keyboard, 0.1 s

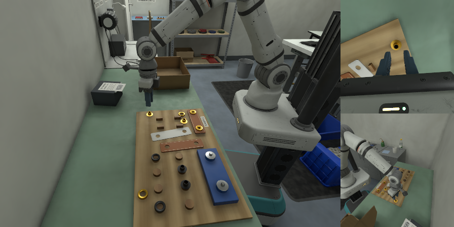R -78 422 654, 1 100 0, 16 0 99, 26. Camera 501, 2 60 80, 100 -3 0

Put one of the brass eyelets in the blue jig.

> a1 f7
